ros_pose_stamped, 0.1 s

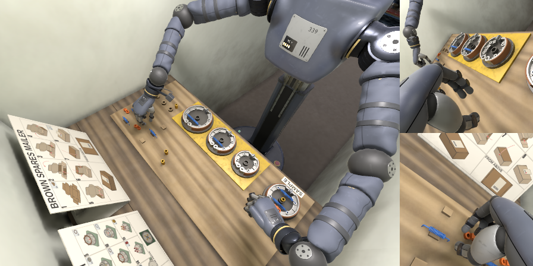R 617 -306 81, 1 0 -100, 100 0 1, 8, tips 16 30 124, 16 63 125, 7 44 74, -10 40 66, -22 39 59. L 565 272 144, 1 -24 -97, 44 87 -21, 31, tips 15 -24 124, 24 -70 125, 7 -70 126, -10 -40 66, -22 -39 60. Base. Camera 806 240 800, -39 -40 -83, -75 66 3
right_pose: {position: {x: 0.6170, y: -0.3061, z: 0.0809}, orientation: {x: 0.708, y: 0.706, z: 0.002, w: 0.001}}
right_gripper: {position: 0.0079}
right_thumb: {thumb_x: 0.0156, thumb_y: 0.0303, thumb_z: 0.1243}
right_index: {index_x: 0.0157, index_y: 0.0626, index_z: 0.1255}
right_middle: {middle_x: 0.0065, middle_y: 0.0438, middle_z: 0.0740}
right_ring: {ring_x: -0.0100, ring_y: 0.0401, ring_z: 0.0660}
right_little: {little_x: -0.0215, little_y: 0.0391, little_z: 0.0594}
left_pose: {position: {x: 0.5650, y: 0.2720, z: 0.1442}, orientation: {x: 0.224, y: 0.967, z: -0.116, w: 0.035}}
left_gripper: {position: 0.0313}
left_thumb: {thumb_x: 0.0154, thumb_y: -0.0236, thumb_z: 0.1243}
left_index: {index_x: 0.0237, index_y: -0.0697, index_z: 0.1253}
left_middle: {middle_x: 0.0068, middle_y: -0.0701, middle_z: 0.1257}
left_ring: {ring_x: -0.0098, ring_y: -0.0402, ring_z: 0.0658}
left_little: {little_x: -0.0216, little_y: -0.0391, little_z: 0.0597}
base: {forward: 0.0000, left: 0.0000, turn_left: 0.000}

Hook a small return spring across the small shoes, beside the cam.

right_pose: {position: {x: 0.6167, y: -0.3066, z: 0.0737}, orientation: {x: 0.708, y: 0.706, z: -0.001, w: 0.002}}
right_gripper: {position: 0.0077}
right_thumb: {thumb_x: 0.0154, thumb_y: 0.0305, thumb_z: 0.1243}
right_index: {index_x: 0.0149, index_y: 0.0620, index_z: 0.1256}
right_middle: {middle_x: 0.0065, middle_y: 0.0430, middle_z: 0.0738}
right_ring: {ring_x: -0.0100, ring_y: 0.0400, ring_z: 0.0657}
right_little: {little_x: -0.0213, little_y: 0.0391, little_z: 0.0595}
left_pose: {position: {x: 0.5647, y: 0.2722, z: 0.1440}, orientation: {x: 0.224, y: 0.967, z: -0.117, w: 0.035}}
left_gripper: {position: 0.0312}
left_thumb: {thumb_x: 0.0155, thumb_y: -0.0235, thumb_z: 0.1243}
left_index: {index_x: 0.0236, index_y: -0.0691, index_z: 0.1253}
left_middle: {middle_x: 0.0068, middle_y: -0.0702, middle_z: 0.1256}
left_ring: {ring_x: -0.0098, ring_y: -0.0402, ring_z: 0.0651}
left_little: {little_x: -0.0214, little_y: -0.0391, little_z: 0.0597}
